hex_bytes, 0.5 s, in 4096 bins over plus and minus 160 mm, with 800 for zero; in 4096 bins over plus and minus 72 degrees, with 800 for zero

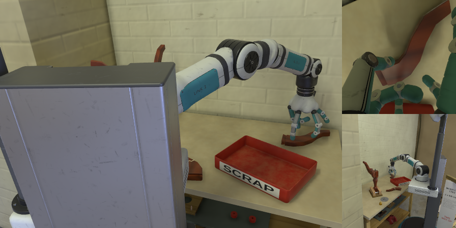R 473 571 995, 0 100 0, -10 0 -100, 91, tips 0 -26 146, 111 -36 130, 34 47 147, -45 61 147, 20 6 93. Base. Camera 626, -3 42 90, 100 8 0

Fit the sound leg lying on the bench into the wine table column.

80380198C7FE7FD8056E2800800800800800800800800800800800800800800800800800800
